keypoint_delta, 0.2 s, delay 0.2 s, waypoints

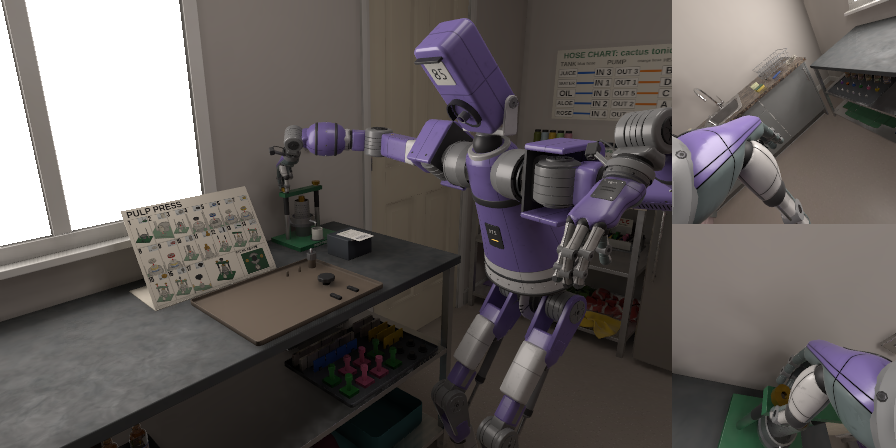R -204 389 1765, 0 100 2, -38 -1 92, 31, tips 15 22 125, 23 68 126, 6 67 125, -10 42 58. L 370 289 687, 0 100 0, 84 0 55, 96, tips 15 12 123, 21 -106 124, 4 -106 125, -13 -107 122. Base. Camera 611, -1 29 96, 100 3 0

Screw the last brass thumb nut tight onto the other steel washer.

R502500501521499527478501466t500506500i500497500m501498500r500498508 L500500500 B500500500
